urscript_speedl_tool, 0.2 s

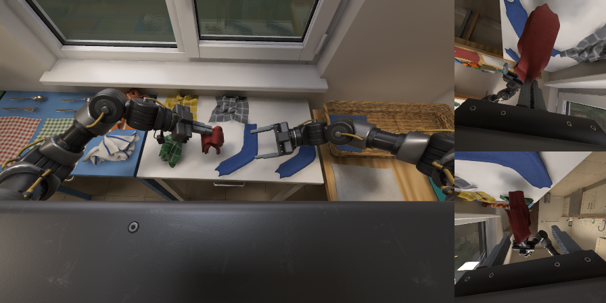R 105 595 317, -96 26 -7, 14 25 -96, 85. L -65 533 339, 81 57 13, -15 -1 99, 3. Base. Head 0 64. Camera 1538, 0 90 44, 100 0 0

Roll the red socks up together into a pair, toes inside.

speedl(in_tool([0.000, 0.000, 0.000, 0.00, 0.00, 0.00]), a=5) # right
rq_move(59) # right
speedl(in_tool([0.000, 0.000, 0.000, 0.00, 0.00, 0.00]), a=5) # left
rq_move(245) # left
set_base([0.000, 0.000, 0.00])
set_head([0.00, 0.00])
